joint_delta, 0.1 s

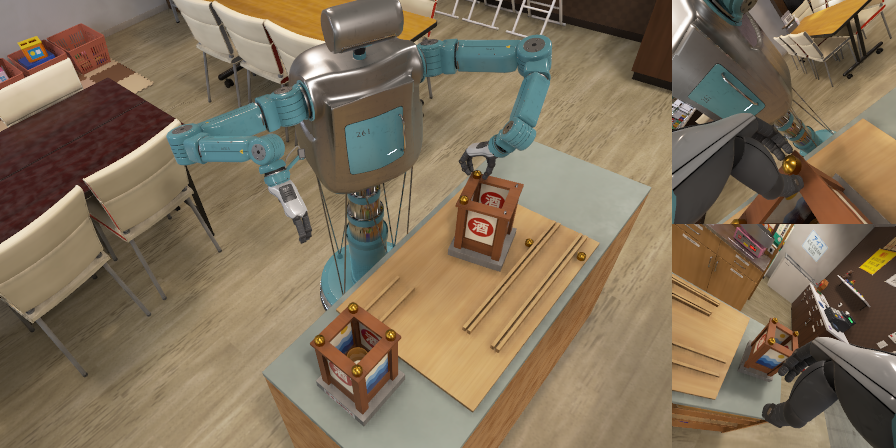R joints 109 89 -89 131 76 -74 44, 400 -361 1156, 0 0 -100, 100 0 0, 46, tips 15 16 124, 21 77 125, 5 77 125. L joints 108 46 -115 101 133 -85 -109, 361 219 1055, 0 1 -100, 90 44 0, 34, tips 15 -22 125, 23 -71 126, 6 -71 126. Torso joints 380. Base. Camera 1280 -565 2101, -65 22 -73, 42 90 -10

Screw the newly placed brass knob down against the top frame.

R500500499499500500500501t500499500i500500500m500500500 L499500500499499499497496t500497500i500504500m500503500 B500500500
